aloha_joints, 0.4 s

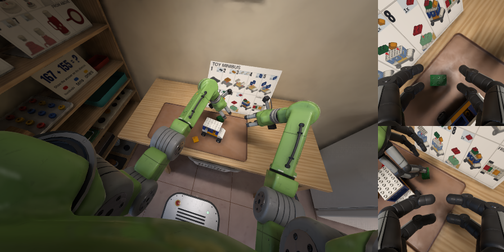R joints 10 -27 96 48 59 -111 87, 575 -186 171, 47 32 -82, 56 -83 0, 16, tips 19 -16 130, 18 16 130, -18 16 131, -18 -17 131. L joints -16 12 70 20 47 -90 79, 656 -50 107, 32 -44 -84, -80 -60 1, 61, tips 18 38 147, 18 -38 147, -18 -39 146, -18 38 146. Torso joints 661. Base. Head 15 56. Camera 103 18 697, 54 15 -83, 26 -96 0
[-0.272, 0.201, 1.220, 0.354, 0.819, -1.573, 1.381, 0.48, 0.018, 0.038, 0.147, 0.018, -0.038, 0.147, -0.018, -0.039, 0.146, -0.018, 0.038, 0.146, 0.181, -0.479, 1.684, 0.840, 1.037, -1.931, 1.527, 0.13, 0.019, -0.016, 0.130, 0.018, 0.016, 0.130, -0.018, 0.016, 0.131, -0.018, -0.017, 0.131, 0.661, 0.000, 0.000, 0.000, 0.266, 0.970]

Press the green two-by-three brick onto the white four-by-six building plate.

[-0.300, 0.293, 1.070, 0.316, 0.725, -1.457, 1.372, 0.49, 0.018, 0.038, 0.147, 0.018, -0.038, 0.147, -0.018, -0.038, 0.146, -0.018, 0.038, 0.147, 0.199, -0.491, 1.684, 0.855, 1.026, -1.914, 1.536, 0.13, 0.019, -0.016, 0.130, 0.018, 0.016, 0.130, -0.018, 0.016, 0.131, -0.018, -0.017, 0.131, 0.661, 0.000, 0.000, 0.000, 0.267, 0.970]
